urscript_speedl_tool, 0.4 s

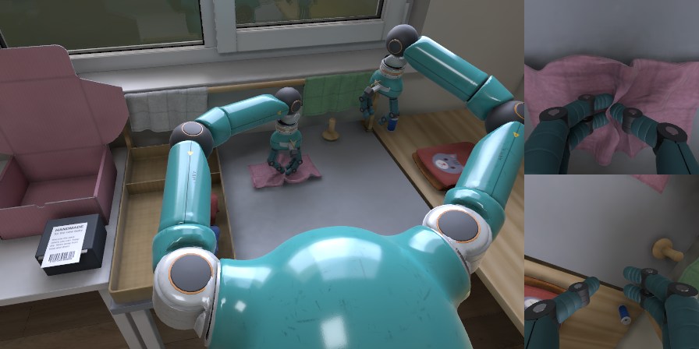R 323 551 892, -2 98 17, -65 -15 75, 26, tips 0 -22 146, 12 21 146, -12 21 147. L 66 706 837, 0 100 0, -98 0 -20, 0, tips 0 7 142, 12 -7 144, -12 -8 144. Base. Camera 721, 0 65 76, 100 0 0

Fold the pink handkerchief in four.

speedl(in_tool([0.000, 0.000, 0.000, 0.00, 0.00, 0.00]), a=5) # right
rq_move(202) # right
set_thumb([0.000, 0.000, 0.000]) # right
set_index([0.000, 0.000, 0.000]) # right
set_middle([0.000, 0.000, 0.000]) # right
speedl(in_tool([0.000, 0.002, -0.026, 0.00, 0.00, 0.00]), a=5) # left
rq_move(255) # left
set_thumb([0.000, -0.003, 0.000]) # left
set_index([0.000, 0.003, 0.000]) # left
set_middle([0.000, 0.005, 0.001]) # left
set_base([0.000, 0.000, 0.000])
